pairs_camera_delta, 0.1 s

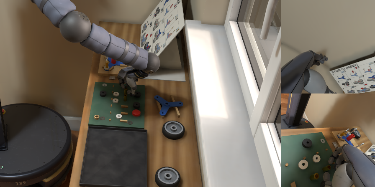R -55 -8 1656, -8 78 62, -56 -55 62, 13, tips 17 27 106, 18 66 108, 7 44 74, -10 40 66, -22 39 59. L 63 -646 1607, -8 78 63, -97 9 -24, 96, tips 15 12 123, 21 -106 124, 4 -106 125, -13 -107 122, -28 -104 102. Camera 1815, 8 -78 -63

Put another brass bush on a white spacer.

R: position x=-1 y=+1 z=+2 rotation rx=+0.0 ry=+0.1 rz=-0.1 grip=-1 thumb thumb_x=+0 thumb_y=+0 thumb_z=+0 middle middle_x=+0 middle_y=+0 middle_z=-1 ring ring_x=+0 ring_y=+0 ring_z=+0 little little_x=+0 little_y=+0 little_z=+0 | L: position x=+0 y=+0 z=+0
